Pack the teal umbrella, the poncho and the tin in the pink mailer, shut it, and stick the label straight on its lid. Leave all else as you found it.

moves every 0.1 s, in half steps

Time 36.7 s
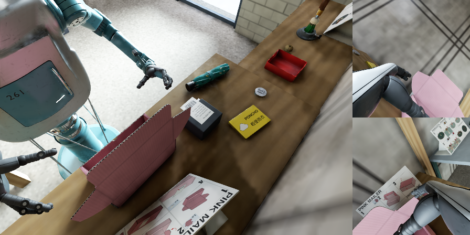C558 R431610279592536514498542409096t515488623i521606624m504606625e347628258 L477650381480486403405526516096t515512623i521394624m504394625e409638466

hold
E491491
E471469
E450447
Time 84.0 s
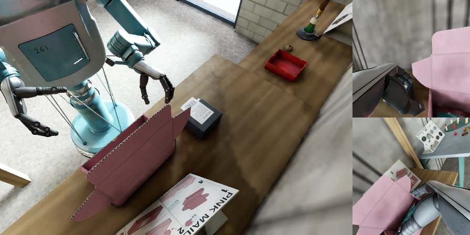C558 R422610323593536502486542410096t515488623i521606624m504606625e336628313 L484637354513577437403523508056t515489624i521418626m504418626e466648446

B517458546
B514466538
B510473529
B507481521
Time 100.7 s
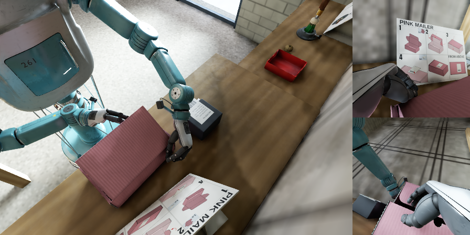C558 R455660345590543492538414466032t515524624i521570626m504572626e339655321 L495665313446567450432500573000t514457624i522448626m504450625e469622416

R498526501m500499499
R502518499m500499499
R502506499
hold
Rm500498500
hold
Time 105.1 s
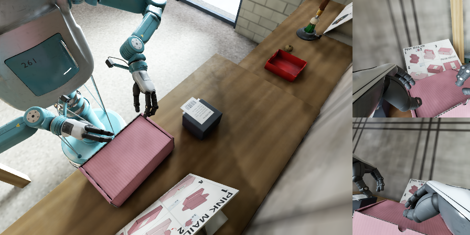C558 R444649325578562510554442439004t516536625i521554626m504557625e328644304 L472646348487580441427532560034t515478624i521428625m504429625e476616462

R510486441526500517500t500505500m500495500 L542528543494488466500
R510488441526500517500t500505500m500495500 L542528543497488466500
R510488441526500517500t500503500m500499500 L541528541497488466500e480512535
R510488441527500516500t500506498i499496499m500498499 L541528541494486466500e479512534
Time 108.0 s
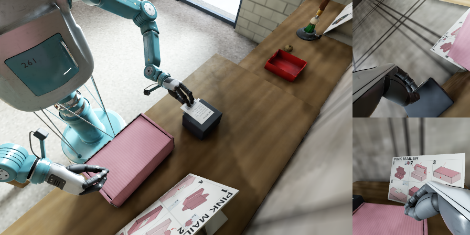C558 R448643293555570546564500423000t515541624i521551626m504551625e333613284 L512665370563550440464587534008t516465624i522443626m504442625e463632472

Lt500496500i500501499m500505500
Rt501503499 Lt499496500m500505500
Lt499496500m501500500
Lt500499499i499502499m500501499
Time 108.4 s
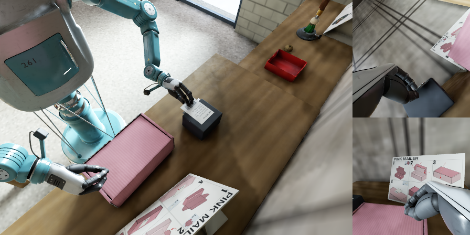C558 R448643293555570546564500423000t515541624i521551626m504551625e333613284 L512664370563550440464587534003t515462625i522444625m504444626e463632472

Lt501495498i499504499m500503498
Lt501492497i499507498m500505498
Lt501491497i500507498m500506498
hold
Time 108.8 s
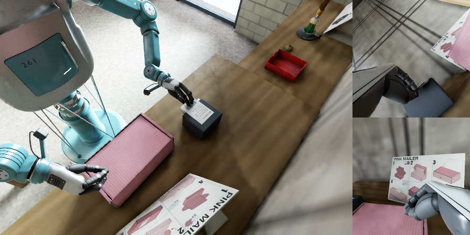C558 R448643293555570546564500423000t515541624i521551626m504551625e333613284 L512664370563550440464587534000t516460624i521445625m504444626e463632472

hold
hold
L492488507
L486472512
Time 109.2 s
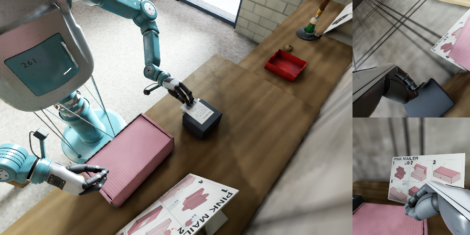C558 R448643293555570546564500423000t515541624i521551626m504551625e333613284 L512663370563549440464587534000t516459623i522446625m504446625e463631473

L479456518i499507498m501505498
L479442521t500494498i499506498
L478434517500498500500
L471428509m500502499e510460523
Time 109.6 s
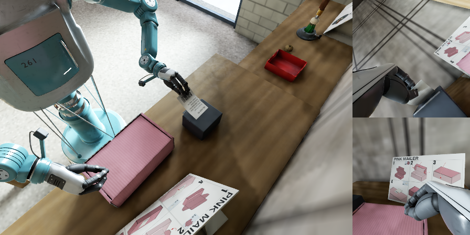C558 R448643293555570546564500423000t515541624i521551626m504551625e333613284 L507652374563550441464587534000t516459623i521447625m505448625e464625479

L458428486500498500500
L449436459500496500500
L442452436500494500500
L439460423500492500500
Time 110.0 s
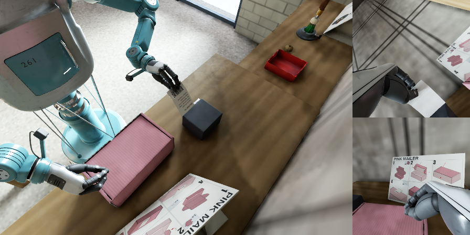C558 R448643293555570546564500423000t515541624i521551626m504551625e333613284 L497639367565550443462586533000t516459623i521447625m504447625e466626475

L436462417500492500500e501558404
L436464417499494498500e498550393
L436470417499494498500e489546390
L436474417500496500500e481540389
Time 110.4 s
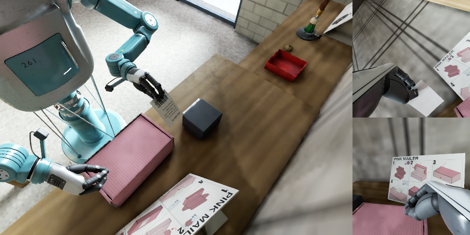C558 R448643293555570546564500423000t515541624i521551626m504551625e333613284 L484632350568550446461587531000t516459623i521447625m504447625e465637454

L434482417e475532395
L432494419500504500500e469526403
L431504420500506500500e465520414
L432510421500508500500e464516422
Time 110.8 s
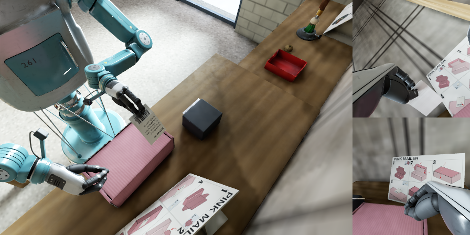C558 R448643293555570546564500423000t515541624i521551626m504551625e333613284 L470630333567550446461587532000t516459623i521447625m504447625e458643433

L438516432500508500500e463512436
L447524445500506500500e465512451
L458528457e470510462
L467526468
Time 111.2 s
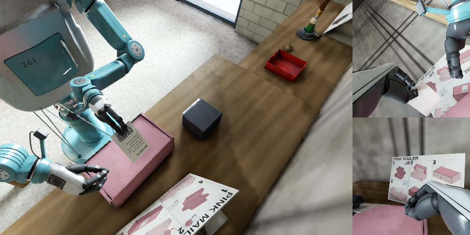C558 R448643293555570546564500423000t515541624i521551626m504551625e333613284 L458635321565550443463587533000t516459623i521447625m504447625e451645421

L480516483
L493506495
hold
hold
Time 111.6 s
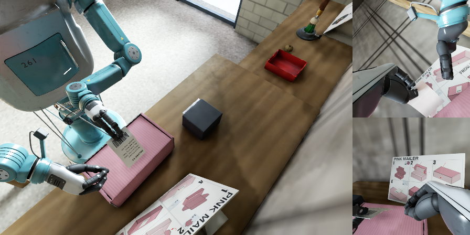C558 R448643293555570546564500423000t515541624i521551626m504551625e333613284 L456637318565550443463587533000t516459623i521447625m504447625e448646419

hold
R513506512 L498516501500504500500
R525510526500498500500 L497532503501504502500
R532514533 L495536507504502505500
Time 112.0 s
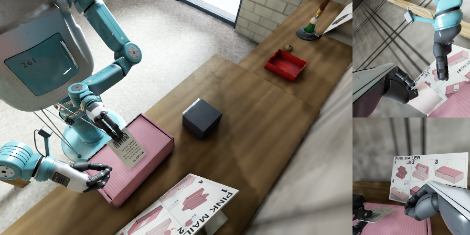C558 R451644295555570546565500424000t515541624i521551626m504551625e336615284 L455640319564551442463586534000t516459623i521447625m504447625e448647420

R533516535 L491530508507502508500
R534516536 L488528508509502511500
R536516535500498500500 L489526509510500512500
R534518534 L491526508512500514500
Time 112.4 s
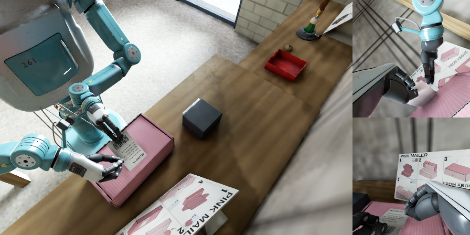C558 R458647303554570547565500424000t515541624i521551626m504551625e343619287 L453646320560558445457581539000t516459623i521447625m504447625e447649422

R532518533e534512515 L492528507513500515500e497502500
R524518527 L497524503514500517500e502498496
R517518520 L502522499514500517500
R510522512 L505518496513500515500
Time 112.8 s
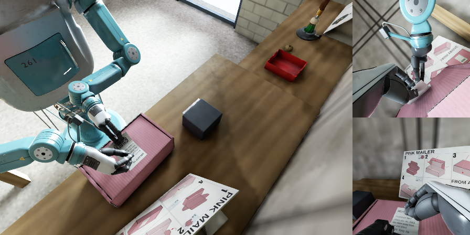C558 R463651308554570547566500425000t515541624i521551626m504551625e349621290 L452652321553570451449572547000t516459623i521447625m504447625e446649422

R509522511 L505518496513500512500
R505514506
L502504499503500503500
R500500500
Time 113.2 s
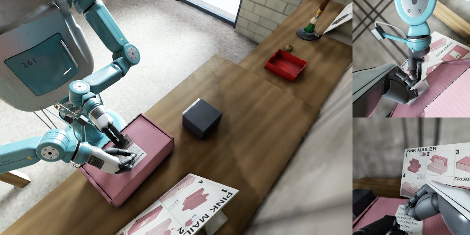C558 R465654310554570547566500425000t515541624i521551626m504551625e350623292 L452654321548575455445566551000t516459623i521447625m504447625e446649421

hold
hold
R500504500 Lt500497499i500503499m500501499
R500510500 Lt499500500i500501500m500501500
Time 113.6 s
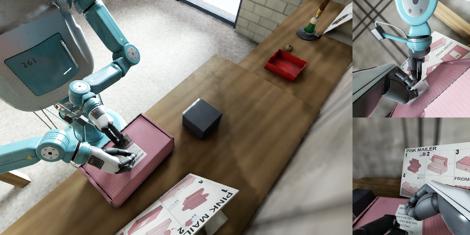C558 R464655310554570547566500425000t515541624i521551626m504551625e350623292 L452654321548575455445566551000t516459623i521447625m504447625e446649421

R502512499 Lt500501500i500499500m500499500
R502510499 Lt500502500i500498500m500498500
R502510499m500501500 Lt500503500i500497500m500497500
R502512499 Lt500504500i500497500m500497500
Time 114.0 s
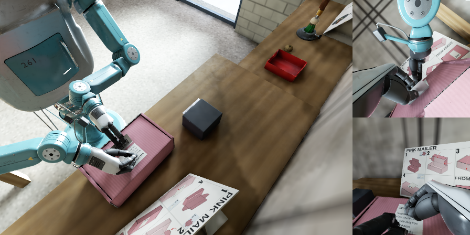C558 R465655310554569547566500425000t515541624i521551626m504549623e350624292 L452654321548575455445566551001t516461623i521445625m504445625e446649421

R503512497m500502501 Lt500510501i500492500m500492500
R503512497 Lt499511501
L502500499t499512501m500494500
L502498499t499509500
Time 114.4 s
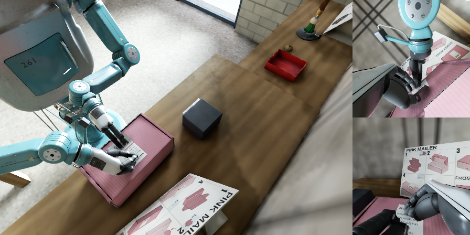C558 R465656309554569547566500425000t515540624i521551626m505547622e351624292 L452654321548575456445566551020t516472624i521438625m504437625e446649421

L500496500t499506500i500499500
L497496503t499503500
R499510498 L495496504t498501500
L494496505t498500500
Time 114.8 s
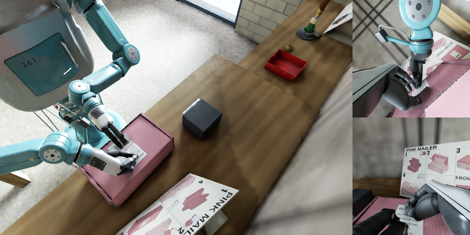C558 R466656309554569547566500425000t515540624i521551626m505547622e351624292 L452654321548575456445566551023t516475624i521437625m504437625e446649421

L492498507t498499500
L492498507t498498500
L493498504t498498500
Rt500504499 L496498501t501496500
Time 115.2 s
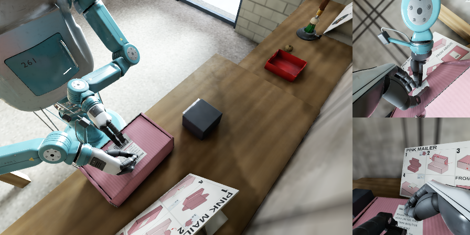C558 R465656309554569547566500425000t515540624i521551626m505548622e351624292 L451654322548575455445566551021t514473624i521437625m504437625e446649422

L496500501t501496500
L497500503
R496510501 L495498504
R493508504 L492498507
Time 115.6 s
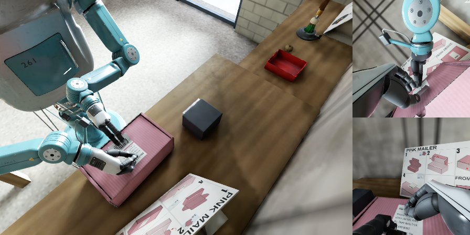C558 R465656309554569547566500425000t515541624i521551626m505549623e351624292 L450653323548575455445566551018t515470624i521437625m504437625e445649422

R488508510 L486496512
R483508517 L484490519
R478508524 L492480531
R475508527 L508472543500502500500e525494532
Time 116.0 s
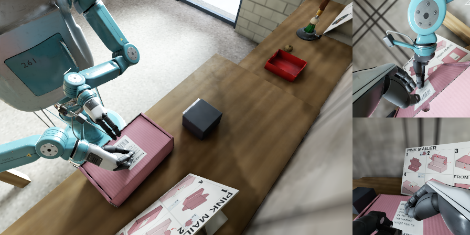C558 R462655313554570547566499425000t515541624i521551626m504551624e349626292 L448650328548575455445566551018t515470624i521437625m504437625e445650424

R472508529 L539468554499512498500e555480563
R472508532 L564468558496522495500e574466595
R469508532 L576470561493526495500e578450618
R468508530 L581470560493528495500e575432626
